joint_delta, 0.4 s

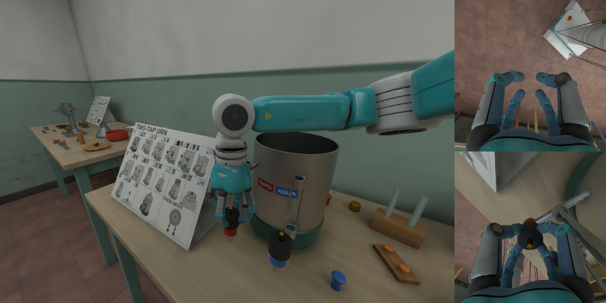R joints 51 47 -61 108 -113 90 32, 408 -205 139, 0 1 -100, -83 -55 0, 34, tips 0 -23 122, 23 0 123, 0 24 123, -23 0 123. L joints 60 88 -49 125 -80 92 -43, 354 354 332, 0 -1 -100, -10 -100 1, 30, tips 0 22 123, 22 0 123, 0 -22 123, -22 0 123. Torso joints 504. Base. Camera 156 -48 397, 80 -48 -35, -51 -86 0

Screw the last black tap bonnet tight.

R500500500500500500505508t500497500i504500500m500504500r497500500 L500500500500500500500501t500500500i500500500r500500500 B500500500
